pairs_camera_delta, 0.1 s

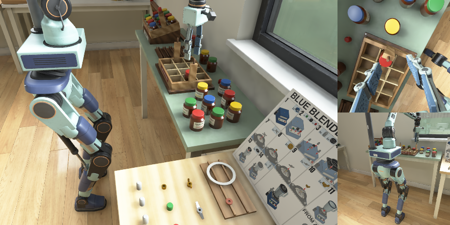R 100 -256 1017, -4 80 60, -61 46 -65, 60. Base. Camera 1395, 4 -80 -60

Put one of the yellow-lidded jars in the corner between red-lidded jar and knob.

position x=+29 y=+21 z=-31 rotation rx=+0.5 ry=-8.3 rz=-5.6 | base forward=+0 left=+0 turn_left=+0.0
